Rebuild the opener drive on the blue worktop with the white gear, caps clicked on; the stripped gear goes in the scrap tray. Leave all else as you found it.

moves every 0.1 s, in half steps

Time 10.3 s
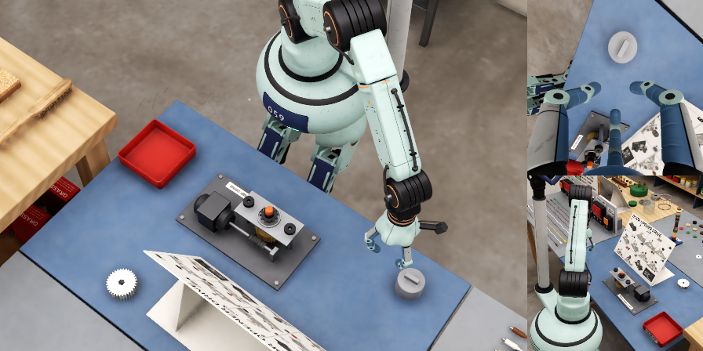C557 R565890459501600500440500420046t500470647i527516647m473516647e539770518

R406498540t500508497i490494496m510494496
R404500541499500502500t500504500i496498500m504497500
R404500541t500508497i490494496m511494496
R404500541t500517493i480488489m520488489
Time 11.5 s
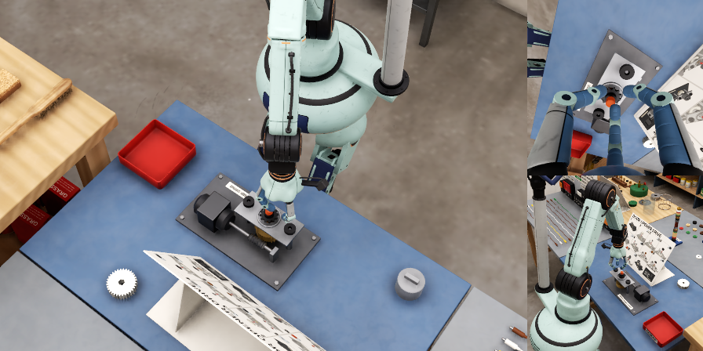C557 R504890486501600500440500420028t500478647i519511647m481511647e509755535

R463524517
R485530508
R496528501
R500516500
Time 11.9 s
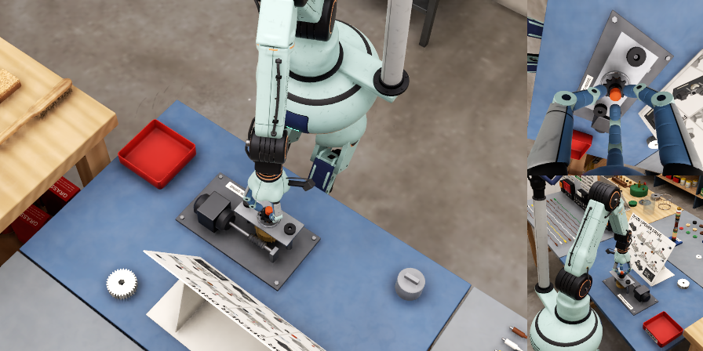C557 R499895488500600500440500420029t500478647i519511647m481511647e506758532

hold
R500500500
Rt500506500i495497500m506497500
Ri496498500m504498500
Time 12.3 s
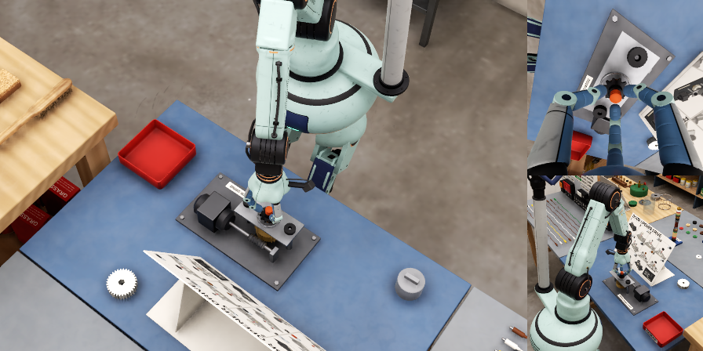C557 R499896488500600500440500420027t500478647i519511647m481511647e506758532

Rt500508497i490494495m511494495
Rt500504500i496498500m505497500
Rt500504500i497498500m504498500
Rt500505498i493496497m507496497
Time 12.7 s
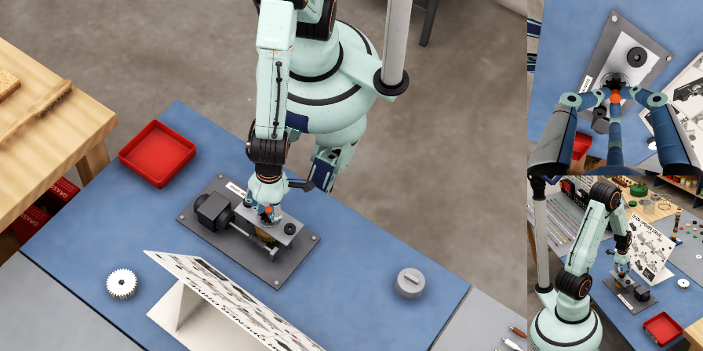C557 R499896488500600500440500420016t500484646i514508647m487508647e506758532

Rt500515491i480488486m520488486
Rt500524484i469482474m530482474
Rt500524484m530483474
R500498500t500523485
R500496500m529485476
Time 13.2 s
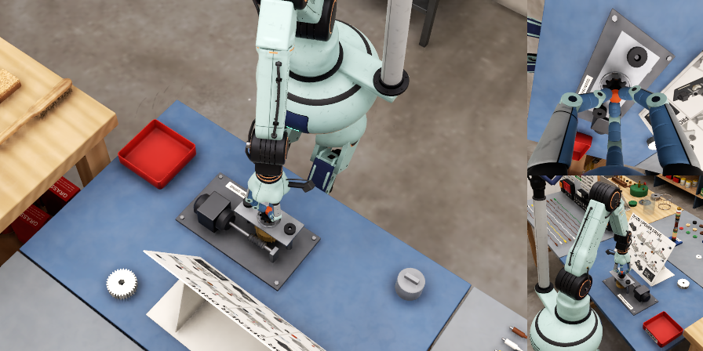C557 R499896488500600500440500420011t500487645i513507645m488505645e506758532

R501494498
R501492498
R500490500
R500490500
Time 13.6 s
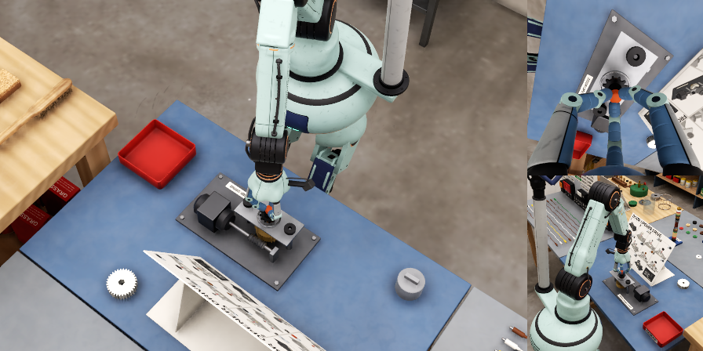C557 R499894488500600500440500420011t500487645i513507645m488505645e506758533

R500494500
R500494500
R500490500m530486477
R502486501
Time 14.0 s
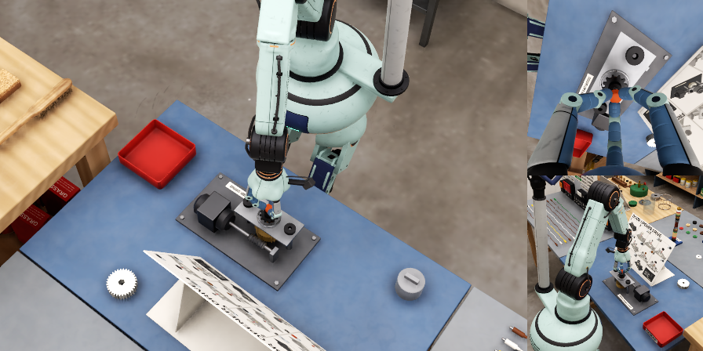C557 R499893488500600500440500420011t500487645i513507645m488506645e507757534

R500490500
R500496500
hold
hold
hold
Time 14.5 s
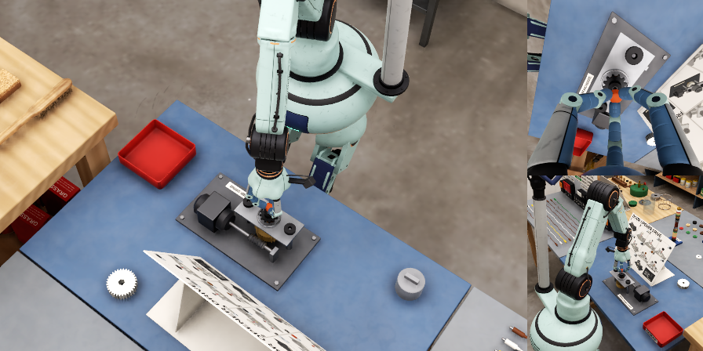C557 R499892488500600500440500420011t500487644i513507645m489506645e507756535

R506486489t500517490i475486482m525489482
R513474473t500514493i479488486m521492487
R529482446t500511494i482490488m518494489
R544494420t500510495i484491490m516494491
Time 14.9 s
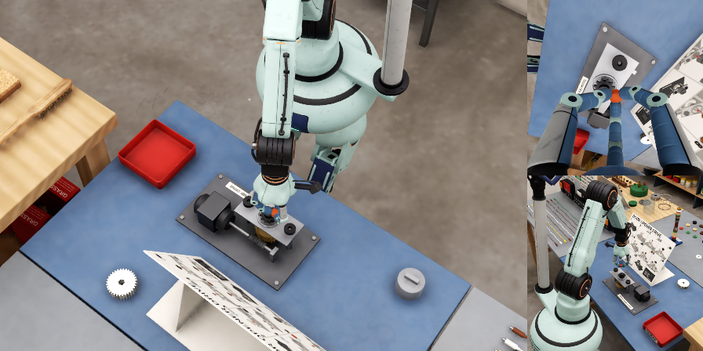C557 R504888480500600500440500420012t500486645i514507645m489507645e509756534

R551500405t500509495i485493491m514495492
R552502403t500508496i486493492m512495493
R550502403t500507497i486494493m511496494
R550508403t500506497i487494493m510496494
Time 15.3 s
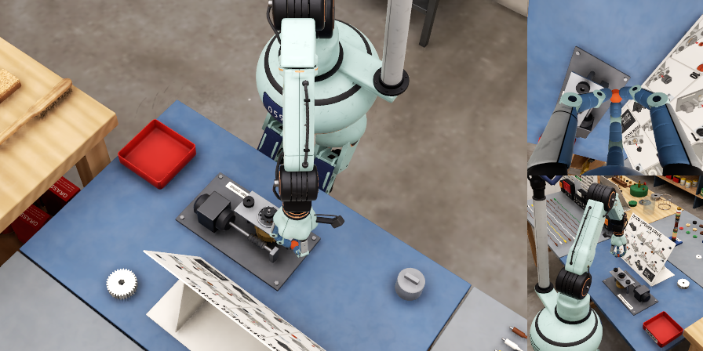C557 R513888461499600501440500420013t500486645i514507645m489508645e514764522

R546528412
R540550425m510496495
R525574449t500506497
R513592473m509496495
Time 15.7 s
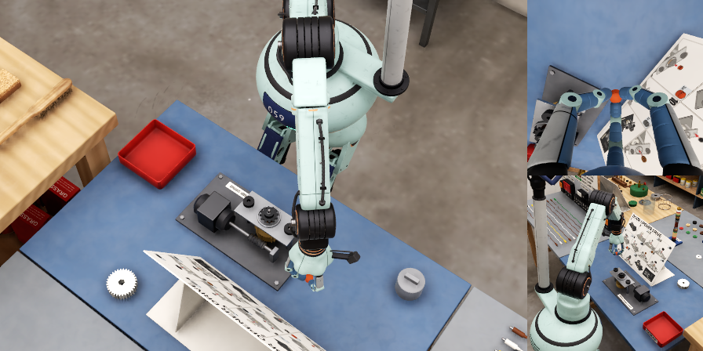C557 R522901445499600501439500420013t500486645i514507645m489508645e518778510

R506598489
R501594498i488495494
R499578502
R497562501
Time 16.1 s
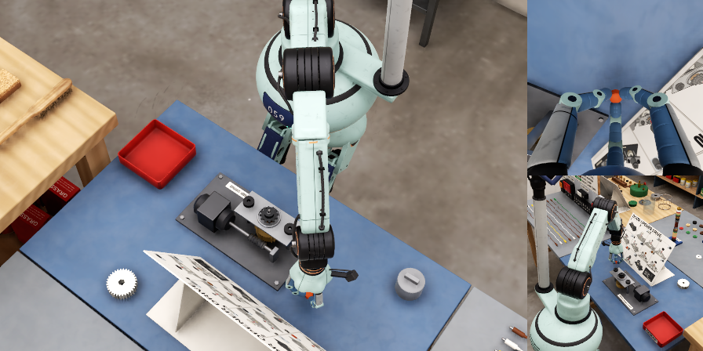C557 R522919444500600500440500420013t500486645i513508645m488508645e519791502

R498542499
R499528502
R499514502
hold
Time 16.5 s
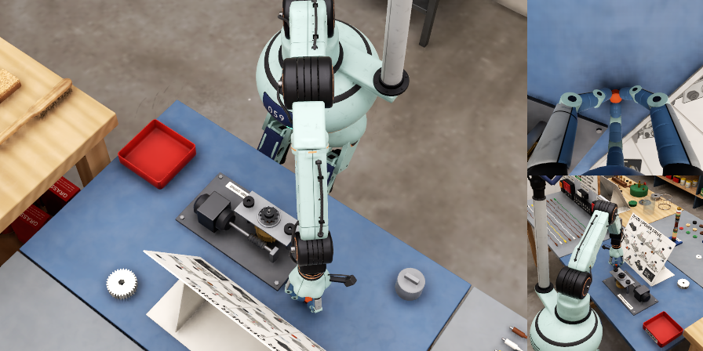C557 R522924444500600500440500420013t500486645i513508645m488508645e519795499

R500500500
hold
Rt500504499i491496496m507497497
Rt500501500i497498499m502499499
R500498500t500499500i501501500m499501500
Rt500497500i503502500m497502500
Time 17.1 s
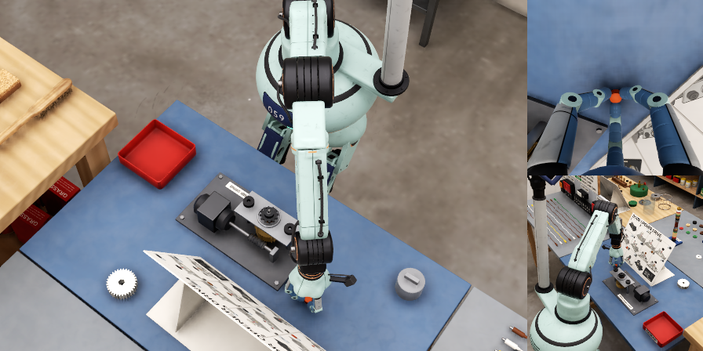C557 R522924444500600500440500420014t500485646i514508646m488508645e519795499

Rt500496500i503502500m497502500
Rt500497500
Rt500497500i502501500m497502500
Rt500497501m497501501
Ri502501501m497501501
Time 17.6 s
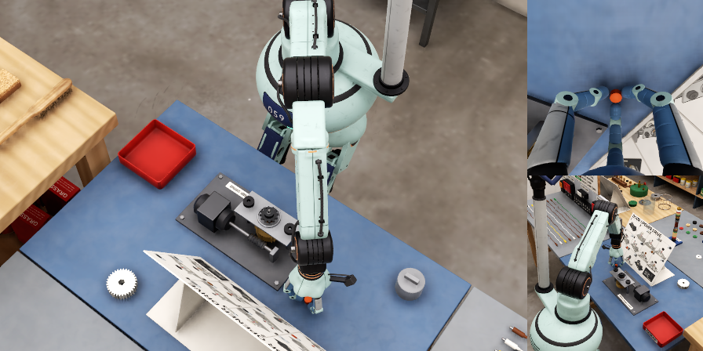C557 R522924444500600500440500420023t500481646i517510646m484510645e519795499

Rt500498501
R500496500m498501501
R500482500t500499500
R500464500t500499500i501500500
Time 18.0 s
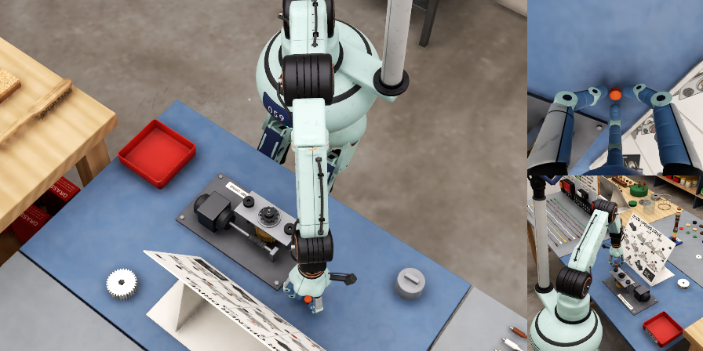C557 R522922444500600500440500420028t500478647i519511647m481511647e519794500

R500438500
R500414500
R495400509
R489400521t500497500i503502500m497501500
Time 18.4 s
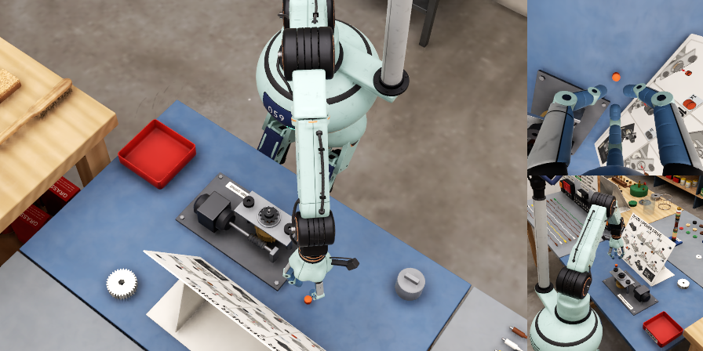C557 R521903445500600499440499420029t500478647i519511647m481511647e518782507

R477412543
R465430566
R455456584m499501500
R449480595
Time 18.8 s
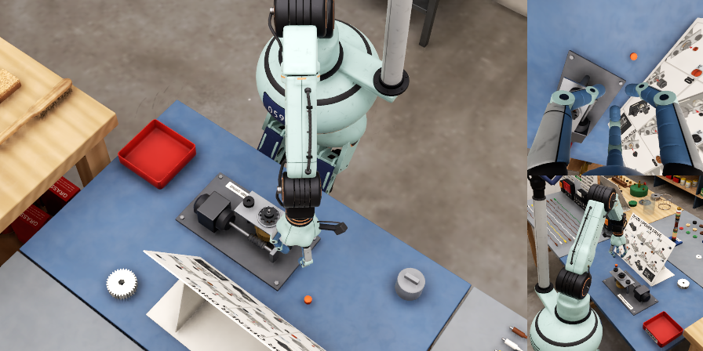C557 R515890458500600499440499420035t500475647i522513647m478512647e514767520

R448494598
R448498598
R448500598
R452504592
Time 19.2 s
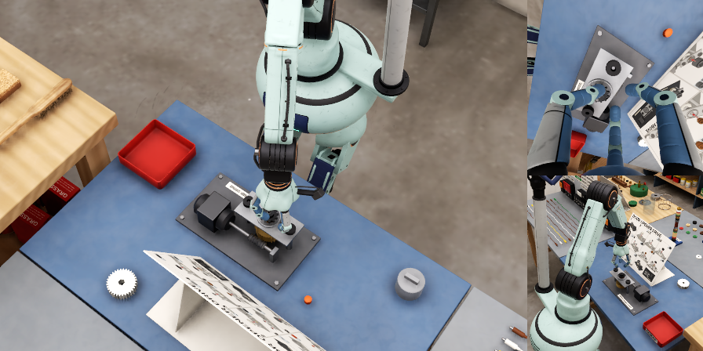C557 R503890482500600499440499420035t500475647i522513647m478513647e509758532

R466522562
R483540532t500505500i495497500m505497500
R494544511
R499534502t500505500
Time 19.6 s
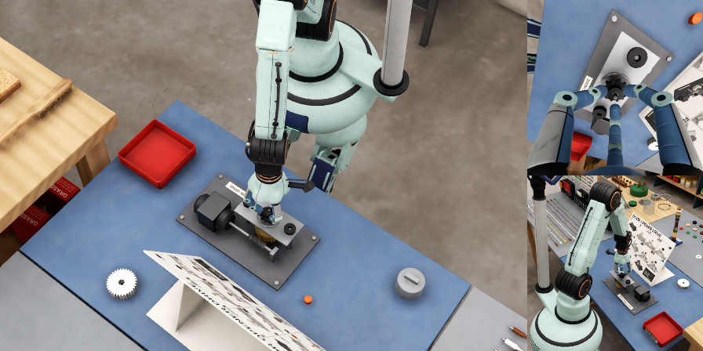C557 R499897488500600500440500420026t500479647i519511647m482511647e506759531

R500518500
R500506500t500504499i495497498m505497498
Rt500502500i497499500m502499500
Rt500503499i496498498m504497498
R500496500t500506497i492496496m508496496
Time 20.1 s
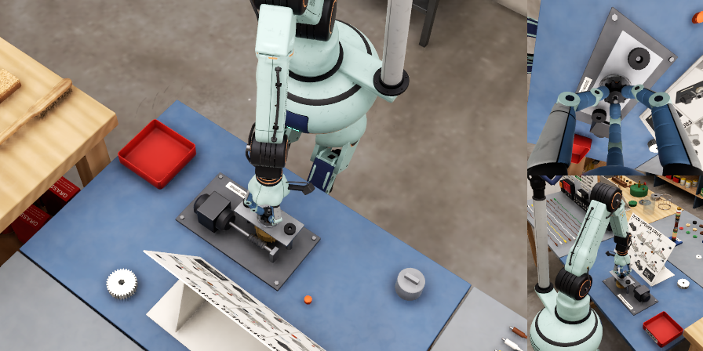C557 R499899488500600500440500420022t500481647i517510647m484509647e506760530

R500482500i492495496m508495496
R502464501i493496497m507496497
R511452499t500505498
R526450498m508496497
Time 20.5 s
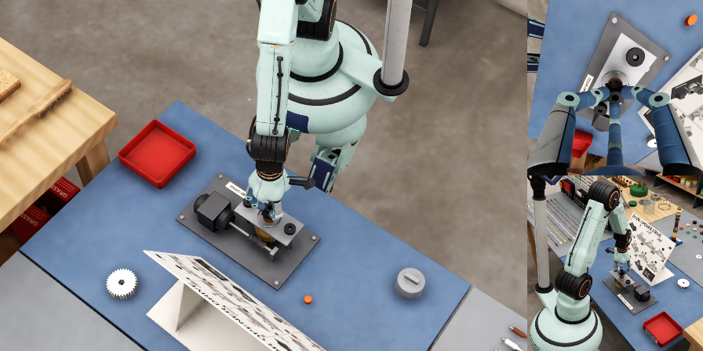C557 R500893488500600500440500420020t500482646i516509646m485508646e507756535

R556468496t500506498i492495496m509496496
R587488493t500507497i491494495m510495495
R600498491i490494495
R604500493
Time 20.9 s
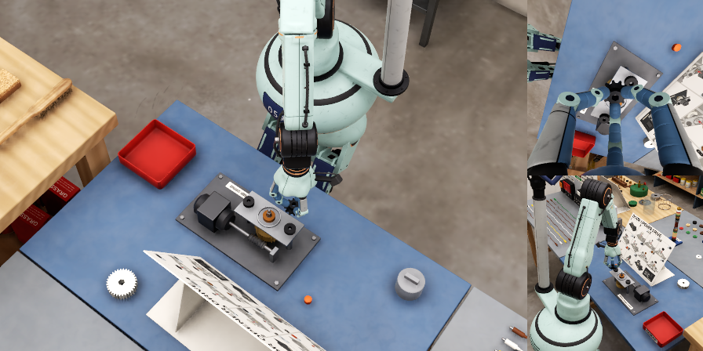C557 R513888487499600500440499420019t500482646i516509646m485508646e515754537

R603506495
R601514494
R587534493
R571558495
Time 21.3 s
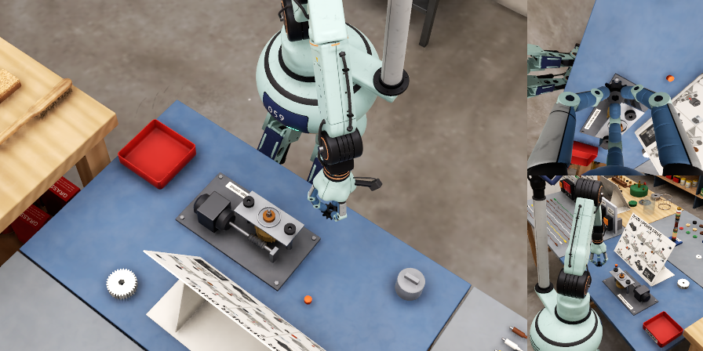C557 R535890485499600500440499420019t500482646i516509646m485508646e524757532

R546578496
R522588499
R506592500
R500590500
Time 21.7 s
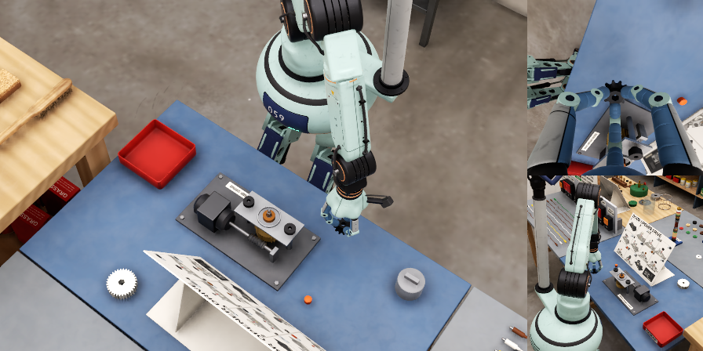C557 R543907485499600500440500420019t500482646i516509646m485508646e530768518

R500570500
R499552502
R499536502
R499524502
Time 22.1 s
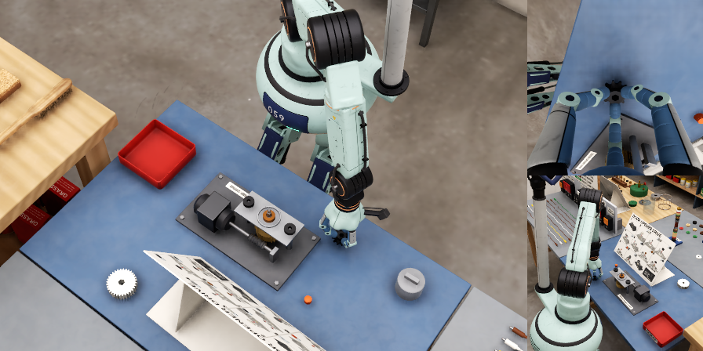C557 R543921485499600500440500420019t500482646i516509646m485508646e531777510

R500512500t500505498i494496497m506497497
hold
hold
hold
Rt500502499i497498499m503498499
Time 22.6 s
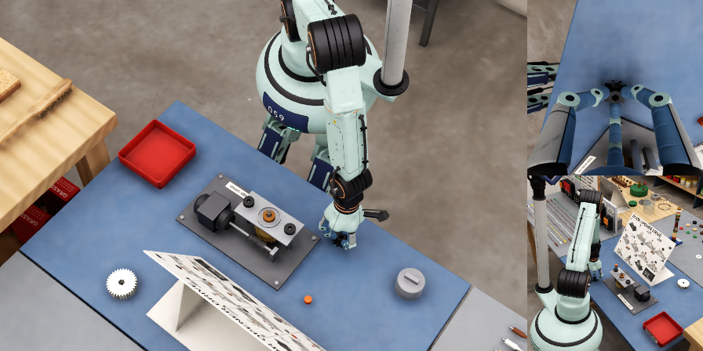C557 R543923485500600500440500420020t500482646i516509646m485509646e532779510

Rt500500499i499500500m501500500
Rt500498500i502501500m498501500
Rt500496500i504502500m496502500
Rt500494501i505503500m494503500
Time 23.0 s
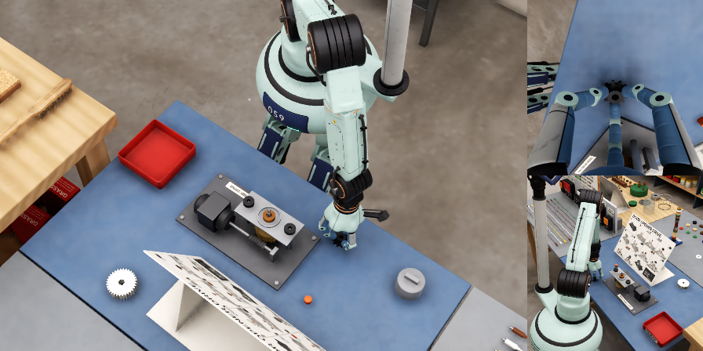C557 R543923485499600500440499420023t500480646i517510646m484509646e532778510

Rm495503500
hold
hold
hold
R500498500
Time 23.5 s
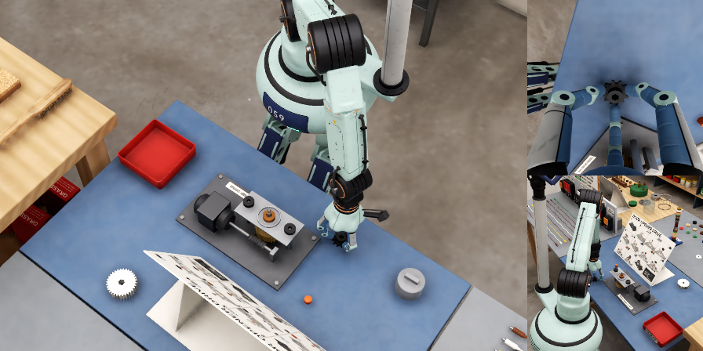C557 R543923485499600500440499420034t500475647i522512647m478512646e532778510

R500490500
R500480500
R500458500
R500428500
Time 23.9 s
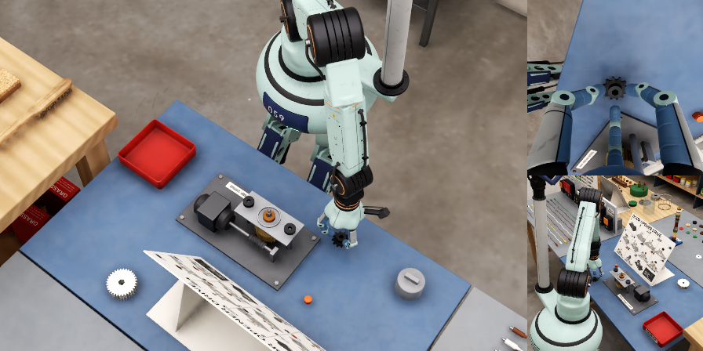C557 R543918485500600500440499420034t500475647i522512647m478512646e531774513

R496408499501506498500
R492396497501516498500
R478406497502540501500t500497500i503502500m497502500
R460422493502576501500
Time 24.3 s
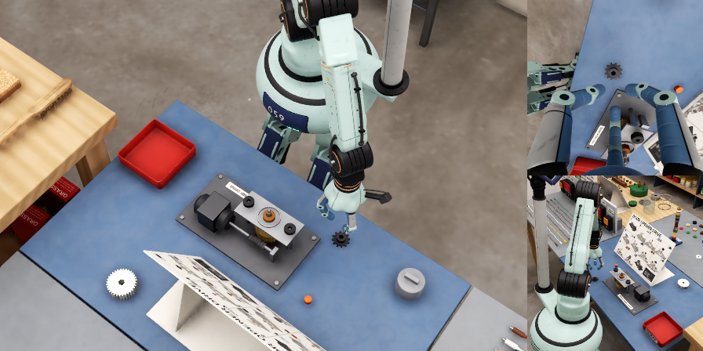C557 R542900485500600499433500426034t500475647i522513647m478512646e527760526

R447446488503602499500t500497500
R443470487501610498500
R441488487500612500500
R441496488502612501500
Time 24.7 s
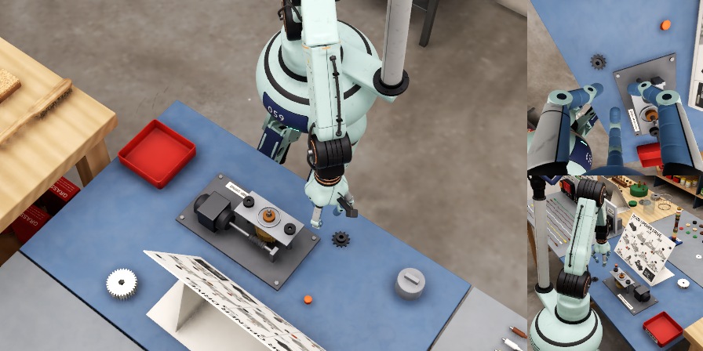C557 R529890482501600500400501502041t500472647i525514647m475514646e520756532

R441498488502614501500
R442500489500610500500
R444506490500606500500
R449514489500598500500
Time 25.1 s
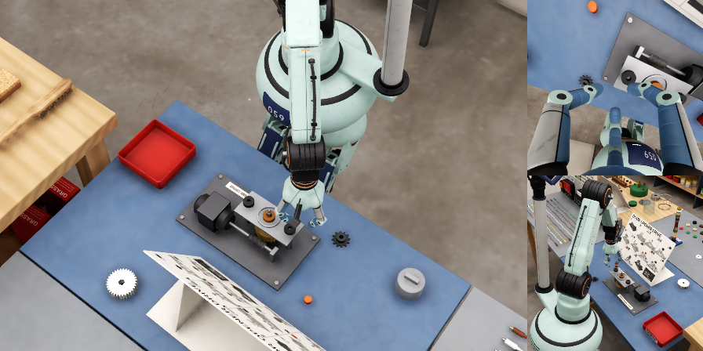C557 R518890480501600500428500569041t500472647i525514647m475514646e515757531

R463528492500574500500
R482544496499536502500
R494550498499512502500
R500542500
